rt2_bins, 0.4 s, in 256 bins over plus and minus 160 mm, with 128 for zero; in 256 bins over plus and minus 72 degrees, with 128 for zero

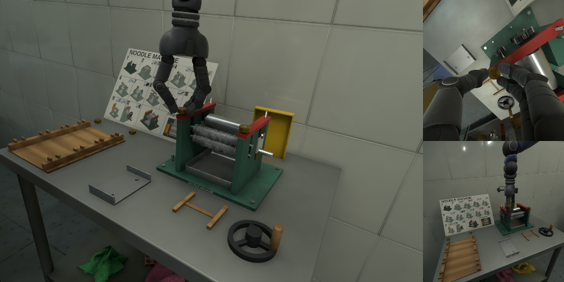R 677 -408 1000, -1 1 -100, 35 -94 -1, 16, tips 0 -20 177, 15 18 178, -15 18 178. Camera 60 -482 1193, 91 -1 -42, 3 -100 8

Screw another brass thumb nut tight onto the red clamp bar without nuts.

0 129 129 127 128 128 55 255 128 138 125 128 125 126 128 126 126
